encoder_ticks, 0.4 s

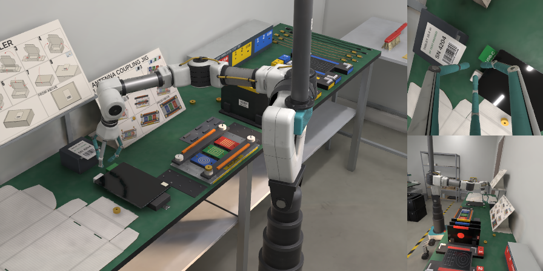R joints 85 11 -86 59 -112 82 64, 711 17 59, 27 -7 -96, -93 25 -28, 33, tips 0 -23 200, 20 11 199, -19 12 199. Torso joints 337. Base. Camera -358 1534 1368, 33 -77 -55, -92 -40 0
3019,2175,1074,2723,769,2976,2778,33,0,-23,200,20,11,199,-19,12,199,337,0,0,2048

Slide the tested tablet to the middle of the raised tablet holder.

3005,2175,1068,2725,760,2962,2785,33,0,-22,199,20,10,199,-19,12,199,337,0,0,2048
